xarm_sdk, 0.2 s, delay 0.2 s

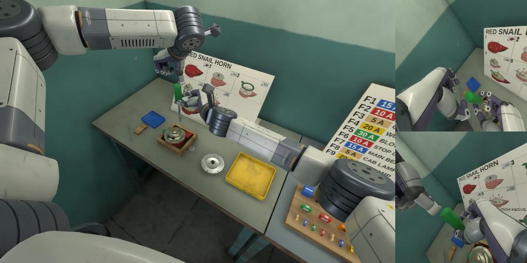R 597 315 218, -4 95 -31, 100 4 0, 11, tips 15 28 124, 15 64 125, 7 45 63, -10 43 56, -22 42 51. L 596 332 294, -1 4 -100, -49 -87 -3, 27, tips 16 -18 107, 16 -76 108, 6 -44 74, -10 -40 66, -21 -39 60. Base. Head 24 48. Camera 122 33 647, 61 27 -74, 41 -91 0
right.set_servo_cartesian([596.8, 314.9, 217.6, -179.3, -71.9, 91.5])
right.set_gripper_position(100)
right.move_thumb(14.9, 28.4, 123.8)
right.move_index(15.1, 64.3, 125.3)
right.move_middle(6.9, 45.0, 63.2)
right.move_ring(-10.0, 43.1, 55.9)
right.move_little(-22.0, 42.0, 50.5)
left.set_servo_cartesian([595.8, 331.6, 294.2, -178.2, 1.7, -29.1])
left.set_gripper_position(237)
left.move_thumb(16.3, -18.3, 107.4)
left.move_index(16.3, -76.2, 108.2)
left.move_middle(6.4, -44.0, 74.5)
left.move_ring(-10.1, -40.3, 66.3)
left.move_little(-21.0, -39.3, 59.8)
base.move(0.0, 0.0, 0.0)
head.move(24.0, 48.0)

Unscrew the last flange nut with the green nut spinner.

right.set_servo_cartesian([598.1, 254.4, 227.3, -179.4, -71.9, 91.6])
right.set_gripper_position(0)
right.move_thumb(16.1, 40.2, 120.4)
right.move_index(17.2, 53.0, 121.6)
right.move_middle(6.9, 45.1, 63.2)
right.move_ring(-10.1, 43.3, 55.8)
right.move_little(-21.6, 42.1, 50.4)
left.set_servo_cartesian([593.8, 330.1, 297.9, -178.6, 3.8, -23.5])
left.set_gripper_position(65)
left.move_thumb(17.4, -30.4, 106.0)
left.move_index(17.6, -61.9, 107.8)
left.move_middle(6.4, -44.0, 74.6)
left.move_little(-20.8, -39.3, 59.9)
head.move(23.9, 48.0)
